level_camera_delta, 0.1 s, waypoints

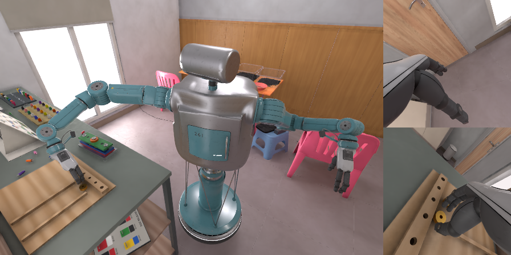R -511 637 569, 0 100 0, 73 0 -68, 38, tips 15 20 124, 24 73 125, 7 73 125. L 585 627 538, 0 100 0, 31 0 95, 96, tips 15 12 123, 21 -106 124, 4 -106 125. Base. Camera 676, -1 56 83, 100 1 0

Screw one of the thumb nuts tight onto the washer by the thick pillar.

R500512500500500500501t500500500i500501500m500500500 L500499500 B500499500
